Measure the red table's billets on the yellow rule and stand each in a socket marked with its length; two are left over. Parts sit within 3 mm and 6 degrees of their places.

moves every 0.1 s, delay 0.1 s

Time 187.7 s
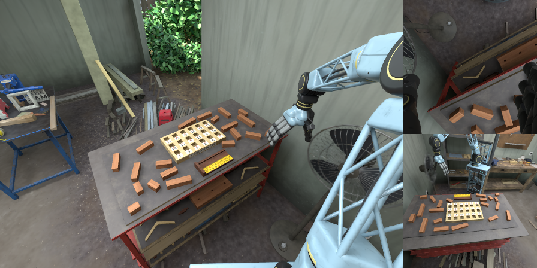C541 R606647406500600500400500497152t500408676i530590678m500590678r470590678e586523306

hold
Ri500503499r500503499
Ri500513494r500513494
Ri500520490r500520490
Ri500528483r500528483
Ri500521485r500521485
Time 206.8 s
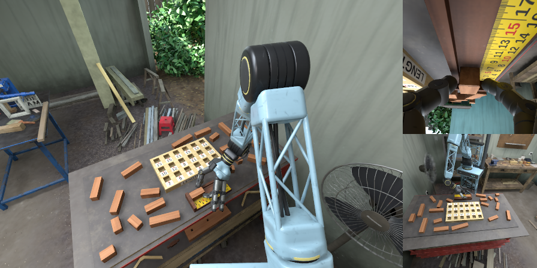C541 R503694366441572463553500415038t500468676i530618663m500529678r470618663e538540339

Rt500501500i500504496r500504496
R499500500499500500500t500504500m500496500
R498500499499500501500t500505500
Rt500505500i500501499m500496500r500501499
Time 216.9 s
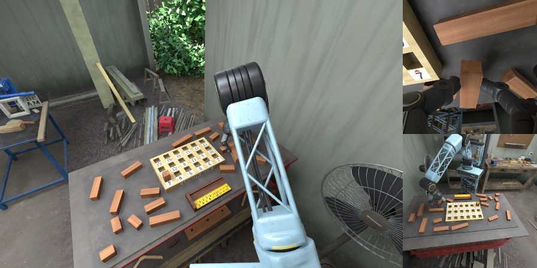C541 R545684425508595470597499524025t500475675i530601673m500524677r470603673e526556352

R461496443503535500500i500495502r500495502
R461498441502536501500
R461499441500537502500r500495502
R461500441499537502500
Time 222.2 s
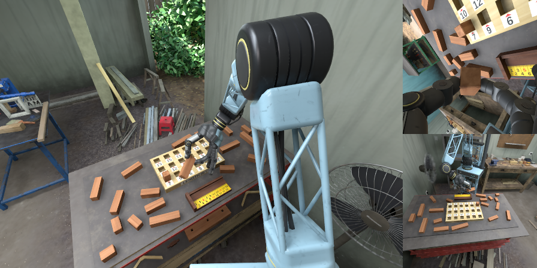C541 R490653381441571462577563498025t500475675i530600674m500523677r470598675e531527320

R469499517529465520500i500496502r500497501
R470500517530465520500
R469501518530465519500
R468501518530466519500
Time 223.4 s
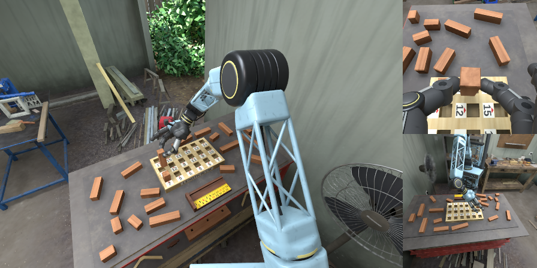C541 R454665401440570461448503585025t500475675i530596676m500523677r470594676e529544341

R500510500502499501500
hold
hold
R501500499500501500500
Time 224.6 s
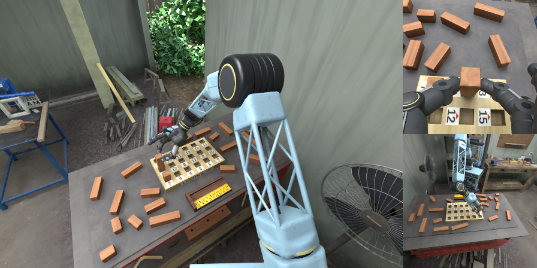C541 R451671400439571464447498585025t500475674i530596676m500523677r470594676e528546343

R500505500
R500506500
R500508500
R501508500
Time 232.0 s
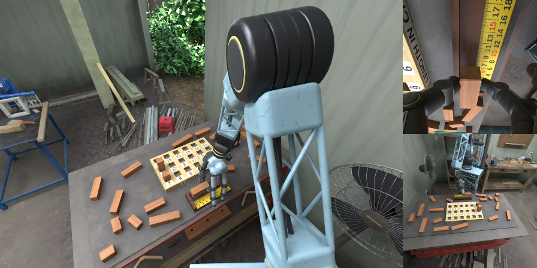C541 R507687367471594480554499416025t500475675i530594676m500523677r470605672e527526316

R500508499
hold
R500500500
hold
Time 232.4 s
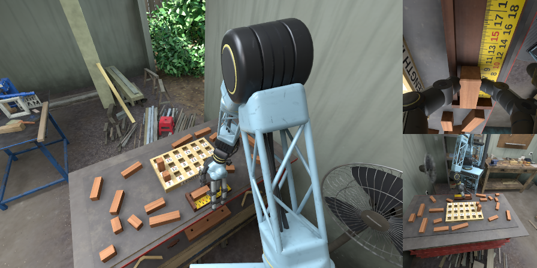C541 R507693367471594481554499416025t500475675i530594676m500523677r470605672e526529321

Rt500524490m500464483r500502498
R496500500499501500500t500509497m500485495r500501499
R492500500498501500500t500499500m500500501r500501500
R493500500m500501500
hold
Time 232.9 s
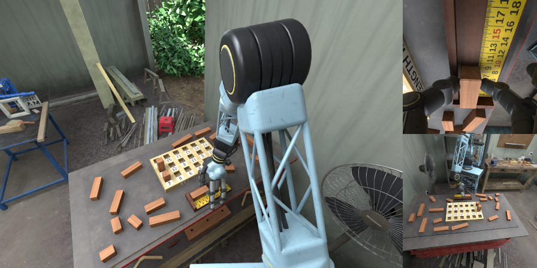C541 R505693367471593480553498415027t500474675i530594676m500524678r470602674e525529321

Rt500500499m500500499
Rt500497500i500504498m500501500r500502499
R501501501498500503500t500496500m500502500
R503501501496500508500m500503500r500502499
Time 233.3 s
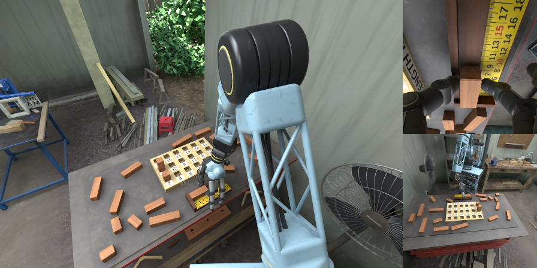C541 R505693367471593479553498416031t500472675i530595676m500526678r470605672e525529321

R506502502491500516500i500503499m500502500r500502499e515517530
R507502503487501523500i500512494r500509494e512529543
R506503504488501523500i500515492m500501500r500511492e516530543
R505502504491501517500t500499500i500519488r500509493e520523532
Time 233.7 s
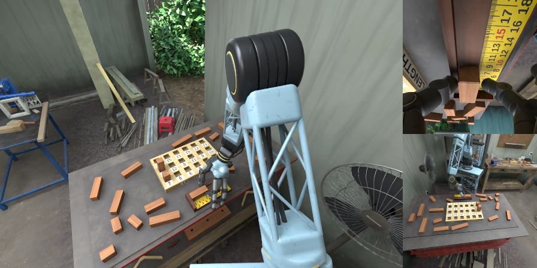C541 R506694367454583469553498416036t500469675i530601673m500529678r470608670e529536332

R503500501495500509500t500499501i500515489e516513518
Ri500511492r500507494
R499500500500500501500i500506495r500508493
Rr500507494
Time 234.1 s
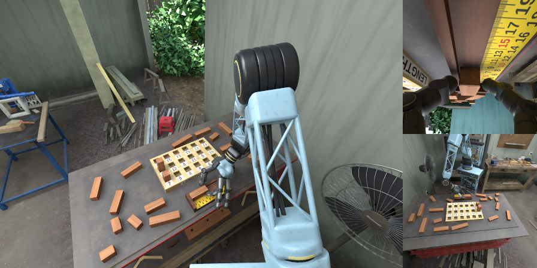C541 R507694368441572463553499415038t500468676i530621660m500529678r470618663e535542340

Rt500501500i500501499
R500500499500500501500t500505500i500501499m500496500
R500500498499501501500
R501500499499501501500t500505500m500496500
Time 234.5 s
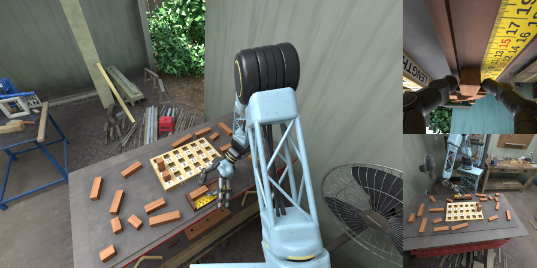C541 R507694368441572463553500415036t500469676i530624657m500529678r470624657e535542340

Rt500505500m500496500
Rt500501500m500500501
Rt500509497i500498502m500486496r500498502
Rt500520492i500493506m500469487r500493506
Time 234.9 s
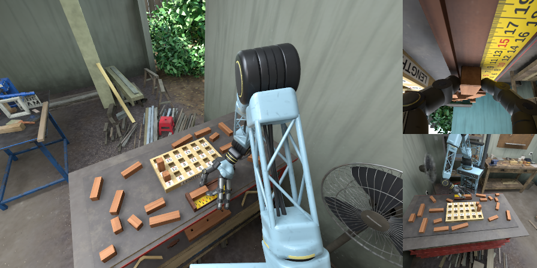C541 R507694368440571463552500415030t500473676i530624657m500526678r470624657e536542341

R500499500t500530486i500493506m500456476
R500494500t500528487i500492506m500459478r500492506
R501486501501499501500t500528488i500492506m500458479r500492506
R499469503506494503500t500528488i500492506m500457478r500492506
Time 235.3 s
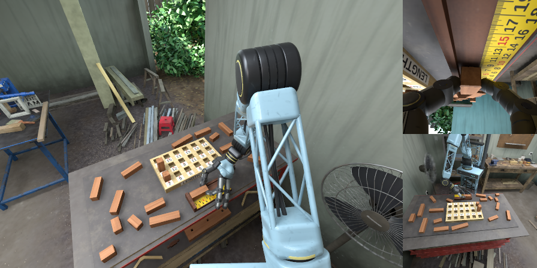C541 R507692368440571463552500415025t500476675i530616664m500524677r470616664e536542340

R495452506512486507500i500492505r500492505
R489449509520476512500i500492505r500492505
R485459513527467517500i500492505r500492505
R483476516530464519500i500492505r500492505
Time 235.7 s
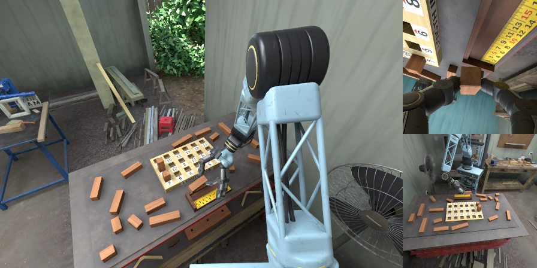C541 R504675371440571463570524433025t500476675i530606670m500524677r470606671e538532330

R483490515529464519500i500493504
R483498514528466518500
R483500514529466518500
R483500513529466519500
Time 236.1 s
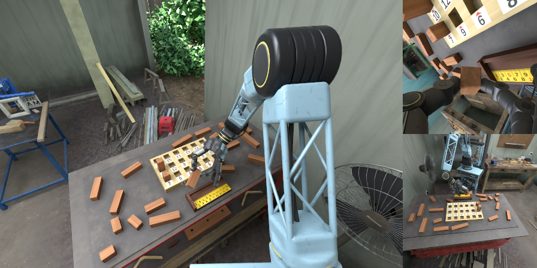C541 R497671377440571462579561491025t500476675i530599675m500524677r470600675e542531329

R483500513529466519500i500498501
R483501514530465519500e505507510
R482499514531465519500
R482500514530465519500
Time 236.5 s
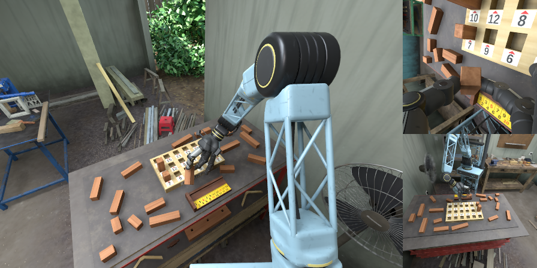C541 R489671383440571462548569554025t500476675i530598676m500524677r470599675e545534333

R483500514530465519500
R483500514530465519500
R482500514531465519500
R482500515531464519500
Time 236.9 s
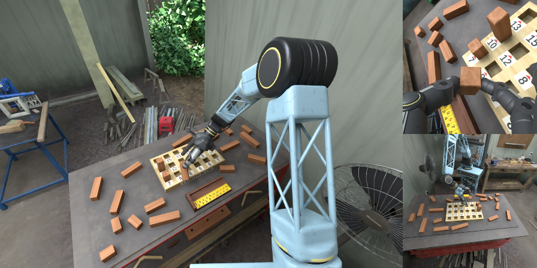C541 R482671388440570462494543590025t500476675i530597676m500524677r470599675e548538338

R484501513528468517500
R488504510522475514500
R493505506514484509500
R497504502506493504500
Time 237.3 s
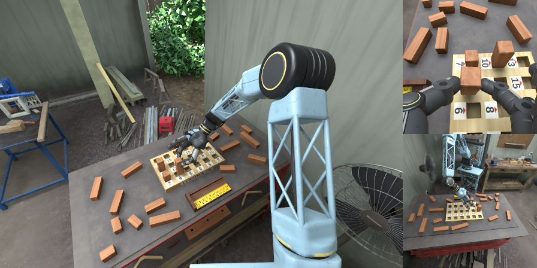C541 R476672393440570462450503586025t500476675i530597676m500524677r470599675e553542343

R499502500
hold
hold
hold
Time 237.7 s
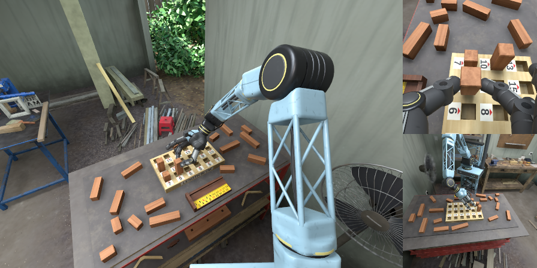C541 R475673393440570462447500585025t500476675i530597676m500524677r470599675e553543344

hold
R496499497502500501500
R492500495503501502500
R493502495
R498504499
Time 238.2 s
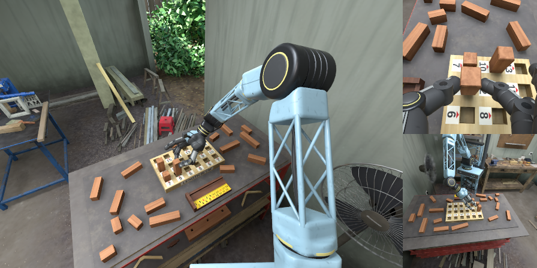C541 R474673393439570464447498585025t500476675i530597676m500524677r470599675e553543343

R501505501
R501505500
R500505499
R500506500
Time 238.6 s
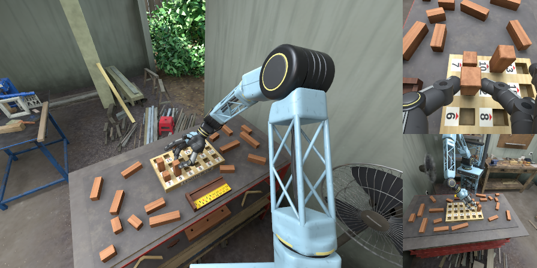C541 R473675392438570465448497585025t500476675i530597676m500524677r470599675e553543344

R500508500
R500509500
hold
hold
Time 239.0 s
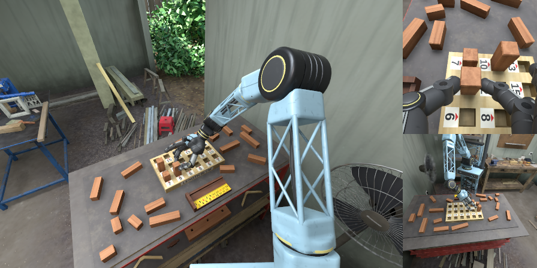C541 R473678392438570465448497585025t500476675i530597676m500524677r470599675e554545346

hold
hold
R500507500t500521492m500466485
R500512500t500507498m500488496
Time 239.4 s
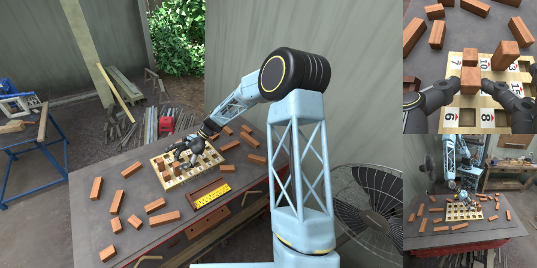C541 R473678392438570465448497585025t500476675i530597676m500524677r470599675e554545346

R500510500t500499500m500500501
Rm500501500
hold
R500500500t500500499m500500499
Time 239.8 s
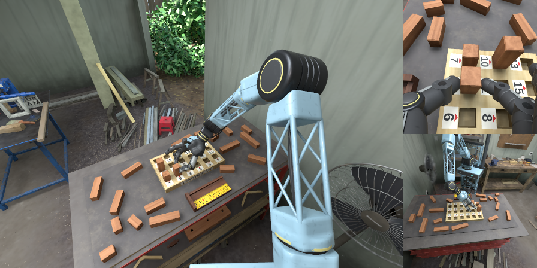C541 R473681392438570465448497585030t500474675i530597676m500526678r470599675e554547348

R500494500t500497500m500502500
R500484499t500492500i500509495m500506500r500508495
R499465498500501499500t500488501i500516490m500509500r500514491
R496449495499502497500t500491501i500516490m500507500r500519487
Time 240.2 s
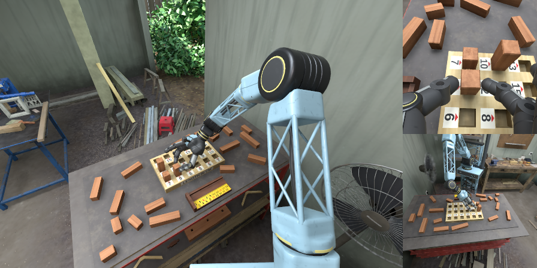C541 R473677392438570465448497585038t500469675i530602673m500530678r470603673e554546346

R484446485494506490500t500495500i500516489r500515489
R472456475489511483500i500513490r500511491
R464473469487514479500r500507494
R465488467488515477500i500505495
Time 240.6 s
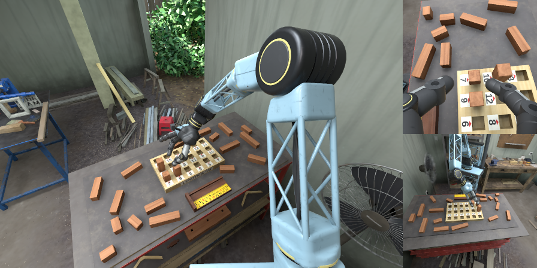C541 R466658385447577464459514590050t500462676i530621660m500535678r470621660e547533332

R466497468489515477500
R465499468490516477500
R465499469491516478500i500501499
R466499469492516478500
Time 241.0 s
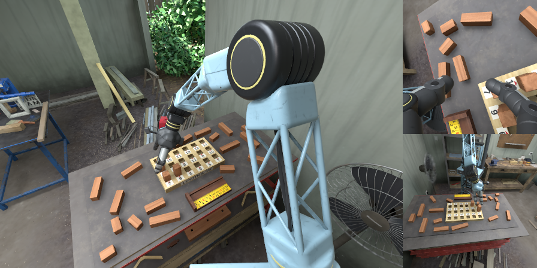C541 R452657372465586462489537592050t500462675i530624657m500535678r470624657e531528322

R466499469494517477500
R465500468495518477500
R465500468495518477500e459506483
R465507468496518476500
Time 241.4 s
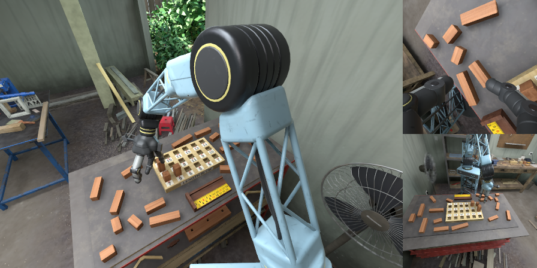C541 R439656359484590460525543587050t500462675i530624657m500535678r470624657e516528315

R464514467498518476500
R463520466499518476500
R463528466500519475500
R462538465501520474500
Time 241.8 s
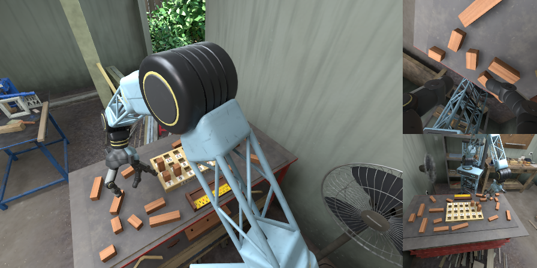C541 R424662345505591459559530575050t500462675i530624657m500535678r470624657e497534310

R463545466502519475500
R469548471503516479500
R478543479503511485500
R489530489502506492500
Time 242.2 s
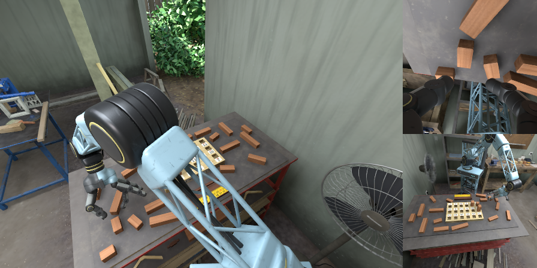C541 R411681332525587458582504557050t500462675i530624657m500535678r470624657e473550307

R496515497
R501505501
hold
hold
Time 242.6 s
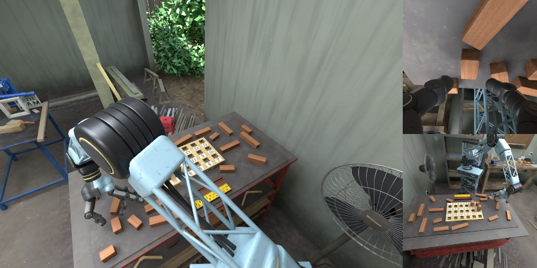C541 R409687330528587458584500555050t500462675i530624657m500535678r470624657e466557307

hold
hold
R500504501m500499500
R499510501t500504500m500496500
R499518501t500507500m500492500
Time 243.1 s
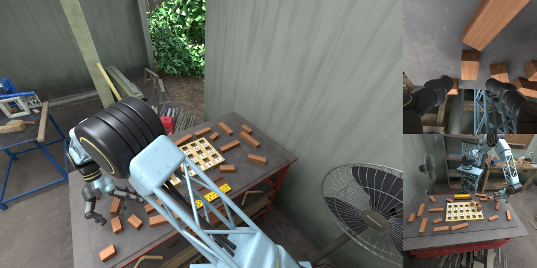C541 R409688331527587458584500555050t500462675i530624657m500535678r470624657e466557307

R499521501t500510500m500490500
R500519500t500511500m500489500
R500514500t500503500i500500501m500495499
R501507500t500512496i500498502m500481493r500495504
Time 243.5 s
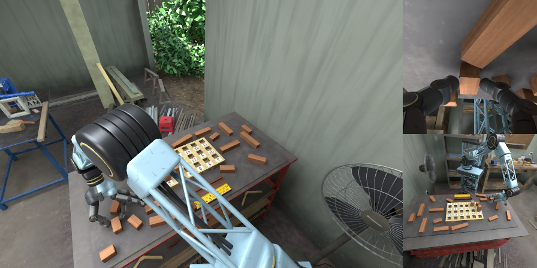C541 R409696331528586458584500555029t500472676i530624657m500525678r470624657e464561309

Rt500522491i500493506m500465484r500493506
Rt500529487i500490508m500457477r500492506
Ri500492506r500492506
Rt500529487i500496503r500492506
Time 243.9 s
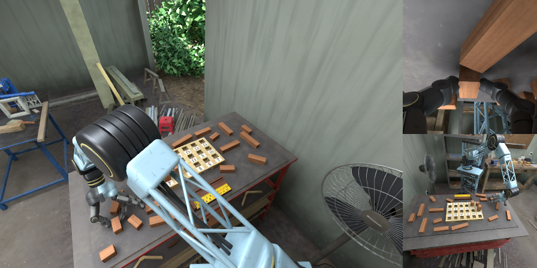C541 R409697331527587458584500555025t500474675i530612667m500522677r470617663e463562309

Rt500529488i500499501r500492505
R500498500i500500499r500492505
R500492500i500500499r500492505
R500482500i500499500m500457477r500492505
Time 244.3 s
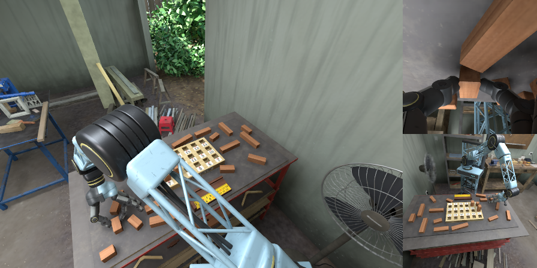C541 R409697331527587458584500555025t500474674i530608670m500522677r470608669e463562309

R503469500500502500500i500493504r500492504
R508461502501504500500i500492505r500492504
R524469508504511500500
R542483515506519501500
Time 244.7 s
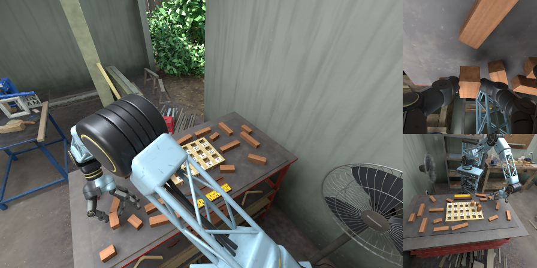C541 R411684331525587458586499551025t500474674i530601674m500522677r470597675e468555307

R558495520507526501500
R566498522507531501500
R569499523506533501500
R569499523505533502500
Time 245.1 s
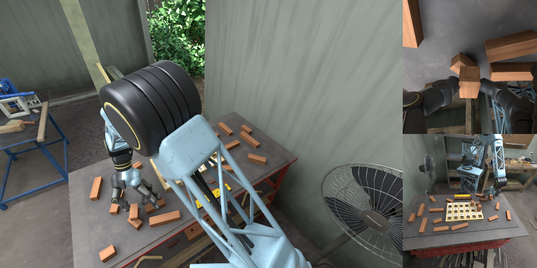C541 R434682340508592461599497514025t500474674i530599675m500522677r470596676e483540305

R569499524503533502500
R569499523501533502500
R569499523499533503500
R569500523497533503500
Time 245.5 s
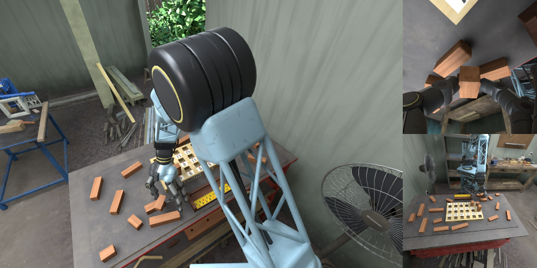C541 R462682350487593465594501467025t500474674i530599675m500522677r470596676e502530306

R569500523495533503500
R567501523494532503500
R561502521494529504500e527501518
R552506517494524504500
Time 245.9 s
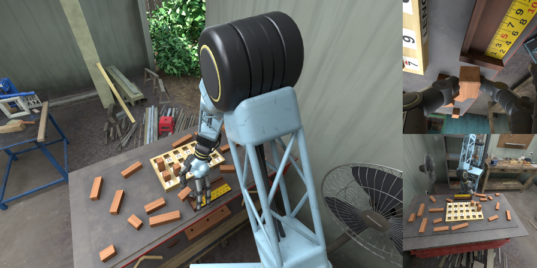C541 R489682359466589470569502427025t500474674i530599675m500522677r470596676e517526312

R533518511495515502500
R515527506
R503526501499501500500
R500518499
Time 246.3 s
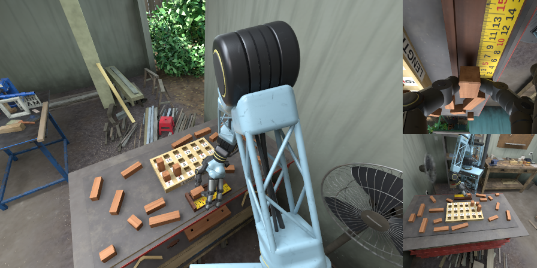C541 R501690363458586472554499416025t500474674i530599675m500522677r470596676e522530321

R501508500
R500503500
hold
hold
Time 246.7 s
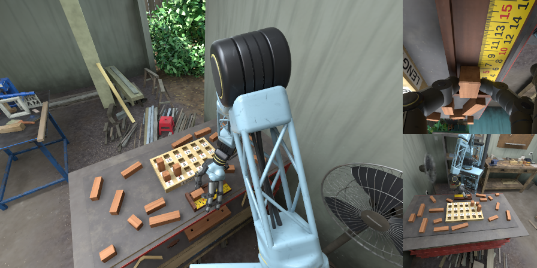C541 R501693363458586472554499416025t500474674i530599675m500522677r470596676e522533325

R497500500500501500500t500522492m500467485r500499500
R493500500500502499500t500508498m500488496
Rt500499500m500500501r500501500
Rm500501500r500501500
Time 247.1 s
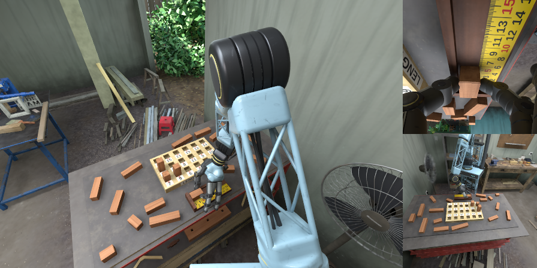C541 R499693363458587472553498415027t500473675i530599675m500523677r470595676e521533325

R500500500
Rt500500499m500500499
R500500500499499502500t500498499m500502499
R502500501497497506500t500497500
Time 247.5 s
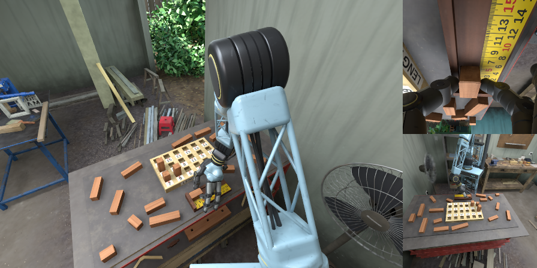C541 R499693363458587472553498415030t500472675i530599675m500525677r470596676e521533325

R504501503493494511500t500497500
R504502504491493514500i500507496m500502500r500508496
R504502503492494513500t500499501i500514491m500503501r500517490
R503501501495496509500i500519487r500517490
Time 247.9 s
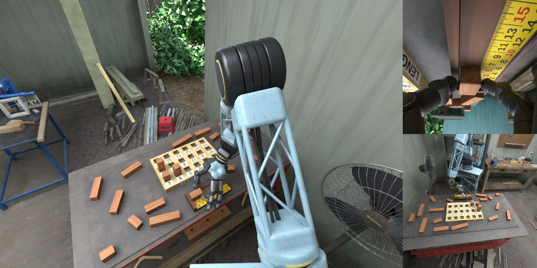C541 R500694364449576461559499420035t500469675i530603673m500527677r470600674e524538333

R501500500498498505500t500499501i500517488m500502501r500516489
Ri500512491r500513490
Rr500510492
Ri500503497
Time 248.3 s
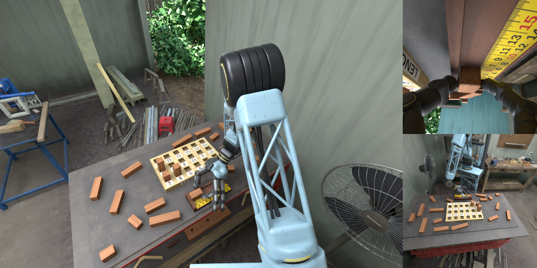C541 R500694364445572457562500421038t500468676i530623659m500529678r470620661e527542339

Rt500501500m500499500r500504497
R500500499499502500500t500504500m500495500
R500501498498503501500
Rt500504500m500495500
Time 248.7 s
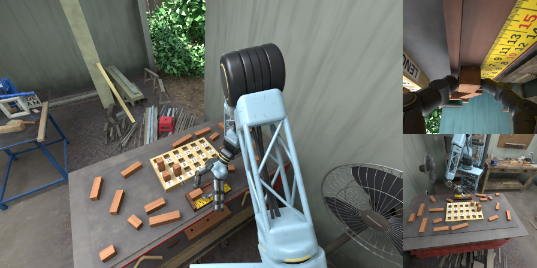C541 R500694364444571458560500420034t500470676i530621660m500527678r470625656e527542339

Rt500504500m500495500
Rt500504499m500493498r500499501
Rt500515495i500501499m500475490r500496503
Rt500526489i500497503m500461480r500493506
